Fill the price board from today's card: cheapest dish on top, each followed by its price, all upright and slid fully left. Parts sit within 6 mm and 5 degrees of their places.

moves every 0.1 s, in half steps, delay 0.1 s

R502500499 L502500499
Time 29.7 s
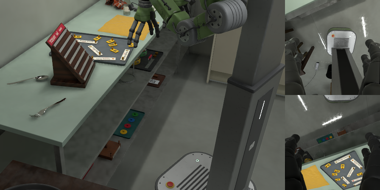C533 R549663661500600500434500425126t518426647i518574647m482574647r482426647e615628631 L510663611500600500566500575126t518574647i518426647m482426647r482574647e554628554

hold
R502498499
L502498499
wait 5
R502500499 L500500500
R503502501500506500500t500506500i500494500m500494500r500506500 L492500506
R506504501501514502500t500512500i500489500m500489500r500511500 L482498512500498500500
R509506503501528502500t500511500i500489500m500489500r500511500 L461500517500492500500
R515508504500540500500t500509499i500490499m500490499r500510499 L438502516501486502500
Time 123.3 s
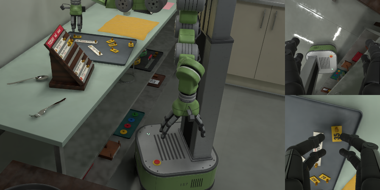C533 R412712744499600499495501600029t519478647i518523647m482522647r482478647e485659720 L548706505500600500401500489126t518574647i518426647m482426647r482574647e554665579

hold
R501498498502500501500
hold
R500500500t500503500i500496500m500497500r500503500
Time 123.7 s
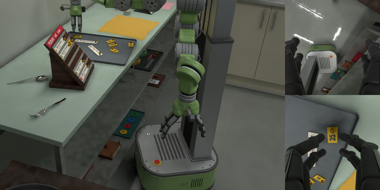C533 R412713746500600499492501600029t519478647i518523647m482522647r482478647e484659721 L548706505500600500401500489126t518574647i518426647m482426647r482574647e554665579

R502510501t500505500i500494500m500495500r500505500
R503522499t500505500i500494499m500495500
R501530498502500501500t500505500i500494499m500495500r500505500
R500532500t500505500i500494500m500495500r500505500
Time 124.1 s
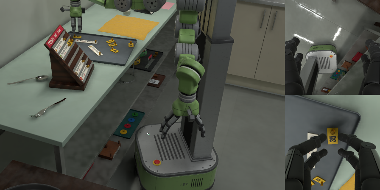C533 R412716746500600500492500600019t519482647i518518647m482518647r482481647e484660721 L548706505500600500401500489126t518574647i518426647m482426647r482574647e554665579

R502526501t500505500m500495500r500505500
R502518501t500505500i500495500m500495500r500505500
Rt500505500i500494500m500495500r500505500
Rt500501500i500499500m500495500r500505500
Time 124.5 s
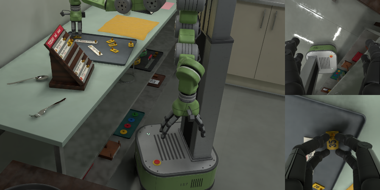C533 R412722746500600500492500600008t519488647i518512647m482513647r482487647e484662720 L548706505500600500401500489126t518574647i518426647m482426647r482574647e554665579

Rt500500499m500495500r500505500
R502500501m500494500r500505500
R502500501t500502499i500496498m500498499r500501499
Rt500506498i500491497m500495497r500505497
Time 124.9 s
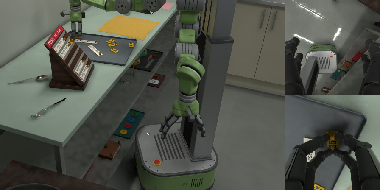C533 R412722746500600500492500600008t519488647i518512647m482507647r482492647e485662720 L548706505500600500401500489126t518574647i518426647m482426647r482574647e554665579

Rt500507498i500490496m500494496r500506496
hold
Rr500506498
Rm500494498
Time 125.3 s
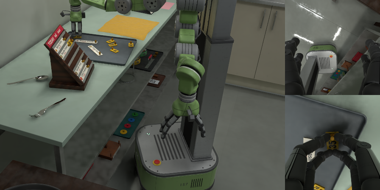C533 R412722746500600500492500600005t519489647i518511647m482506645r482493645e485662720 L548706505500600500401500489126t518574647i518426647m482426647r482574647e554665579

Rr500506498
Rt500507497i500490496m500494497
Rm500493497r500507497
hold
Ri500489496
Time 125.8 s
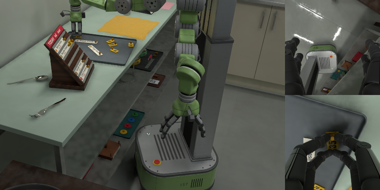C533 R412722746500600500492500600005t519490647i518511647m482506646r482494646e485662720 L548706505500600500401500489126t518574647i518426647m482426647r482574647e554665579

R503498499
Rt500507497m500492496
Rr500508496
Rt500508497i500488495
hold
R503494499501504503500t500510495i500484493m500488494r500512494
R504484495501508504500t500511495i500483492m500487494r500513494
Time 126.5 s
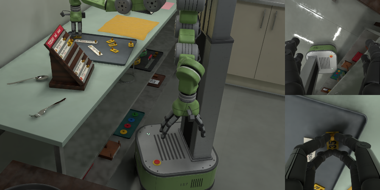C533 R412722746500600501492499600005t519490647i518511647m482506645r482494645e485662720 L548706505500600500401500489126t518574647i518426647m482426647r482574647e554665579

R506466483501516509500
R509446467501526515500i500482492
R514436450501538521500t500512495i500482491m500486493r500514493
R518436432500546527500i500481491m500485492r500515492
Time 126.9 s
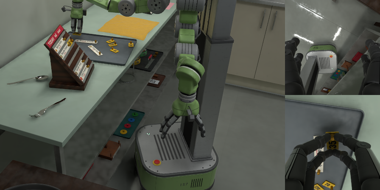C533 R413713740491600503508498600004t519490646i518510647m482505645r482494645e490664717 L548706505500600500401500489126t518574647i518426647m482426647r482574647e554665579

R519442420495550530500
R522450412490550530500t500513494
R522456411488548530500
R523460409486548531500
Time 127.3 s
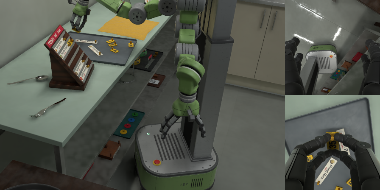C533 R416701723470595506543508590004t519490646i518510647m482505645r482494645e503671708 L548706505500600500401500489126t518574647i518426647m482426647r482574647e554665579

R523460409483546532500
R525458409479544531500
R526458412478542531500
R526458414475540532500
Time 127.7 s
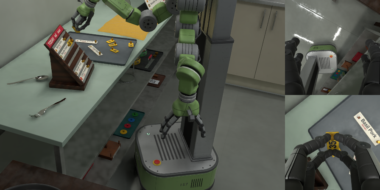C533 R422690700448585509568535565004t519490646i518510647m482505645r482494645e518679700 L548706505500600500401500489126t518574647i518426647m482426647r482574647e554665579

R524458413473540531500
R524454413471540533500
R520456412468538534500
R514460410466536535500
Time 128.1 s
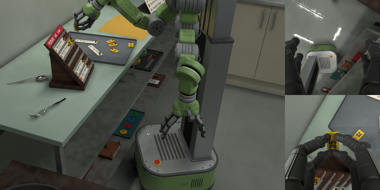C533 R426681683433573510571560538004t519490646i518510647m482505645r482494645e524682698 L548706505500600500401500489126t518574647i518426647m482426647r482574647e554665579

R505470411466534535500
R495482418467532531500
R489490436471524524500
R490498459480514517500
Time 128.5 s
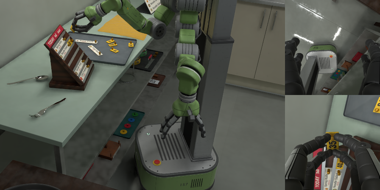C533 R425675664419558513559581504004t519490646i518510647m482505645r482494645e525686693 L548706505500600500401500489126t518574647i518426647m482426647r482574647e554665579

R493502481489508509500
R497500497
R501498503499500502500
R501498503
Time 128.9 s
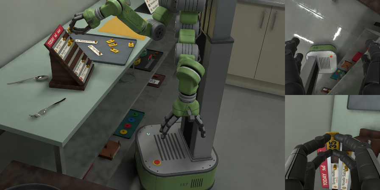C533 R424675660417553514553584495004t519490646i518510647m482505645r482494645e524686691 L548706505500600500401500489126t518574647i518426647m482426647r482574647e554665579

hold
R499502502
R499504504499502502500
R499504504499504502500
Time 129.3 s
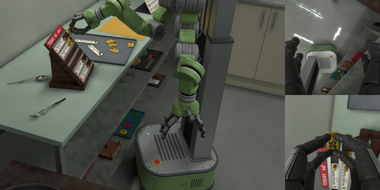C533 R423676660417553514553585495004t519490646i518510647m482505645r482494645e524687691 L548706505500600500401500489126t518574647i518426647m482426647r482574647e554665579

R499506504
R497508503500502500500
R492508504
R492506504
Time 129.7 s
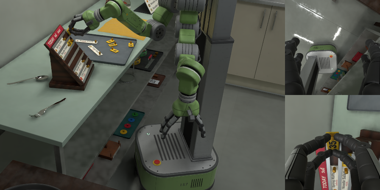C533 R422677660416553516552585494004t519490646i518510647m482505645r482494645e524687691 L548706505500600500401500489126t518574647i518426647m482426647r482574647e554665579

R499504502
R502502501
R504502501501502498500
R501502503499500496500
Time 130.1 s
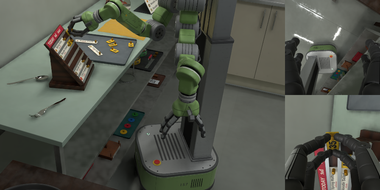C533 R422678660417553516553585494004t519490646i518510647m482505645r482494645e524687691 L548706505500600500401500489126t518574647i518426647m482426647r482574647e554665579

R496500501496498492500
R494500498495498488500
R494500498495498488500
R494498494497498491500
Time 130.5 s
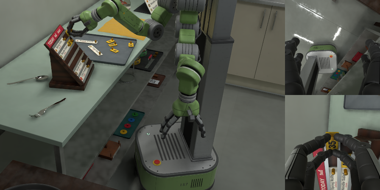C533 R421679659420559514558581493004t519490646i518510647m482505645r482494645e522686690 L548706505500600500401500489126t518574647i518426647m482426647r482574647e554665579

R496498486
R499498477498498499500
R500498466496496501500
R500498460496496501500
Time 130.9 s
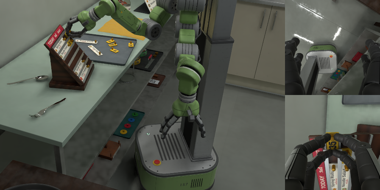C533 R420679654422561511561579492004t519490646i518510647m482505645r482494645e518684686 L548706505500600500401500489126t518574647i518426647m482426647r482574647e554665579

R499498458
R498498466
R499498479
R501498492
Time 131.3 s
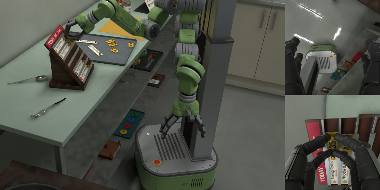C533 R419679646422561510561579492004t519490646i518510647m482505645r482494645e516683683 L548706505500600500401500489126t518574647i518426647m482426647r482574647e554665579

hold
hold
hold
hold
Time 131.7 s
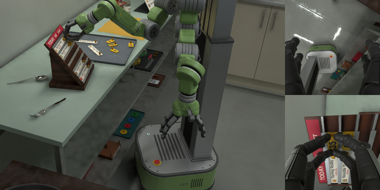C533 R419679646422561510561579492004t519490646i518510647m482505645r482494645e516683682 L548706505500600500401500489126t518574647i518426647m482426647r482574647e554665579

hold
hold
hold
R503498503t500507497i500490496m500492496r500508496
R503496503t500499500i500499500m500499500r500501500
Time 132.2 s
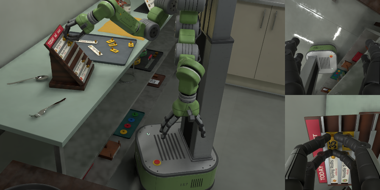C533 R419679646422561510561579492004t519490646i518510647m482505645r482494645e516683683 L548706505500600500401500489126t518574647i518426647m482426647r482574647e554665579

R503496503i500501500m500501500r500499500
R506496502t500499500i500501500m500501500r500499500
R508494501t500499499i500502499m500502499r500498499
R512490502t500497500i500502500m500502500r500498500
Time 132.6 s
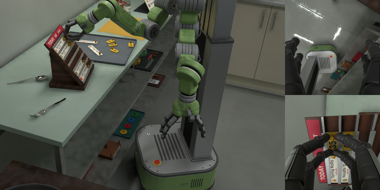C533 R420678646422561510561579492008t519488647i518512647m482507646r482492646e516683683 L548706505500600500401500489126t518574647i518426647m482426647r482574647e554665579

R516486501t500492500i500508500m500510501r500490501
R523482499t500490500i500510500m500514501r500487501
R535474496r500489501
R543466497r500493500
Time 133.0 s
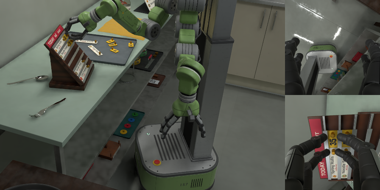C533 R423675645422561510561579492021t519481647i518518647m482515646r482484646e517682682 L548706505500600500401500489126t518574647i518426647m482426647r482574647e554665579

R539470498m500503500r500497500
R527480500500500500500
R513490500
hold
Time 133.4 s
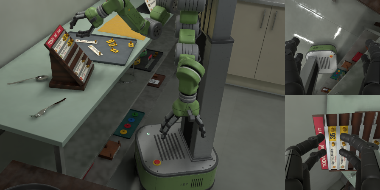C533 R431670644421561510561579492029t519477646i518523647m482522646r482478646e519681682 L548706505500600500401500489126t518574647i518426647m482426647r482574647e554665579

hold
hold
B500500499
B497499491
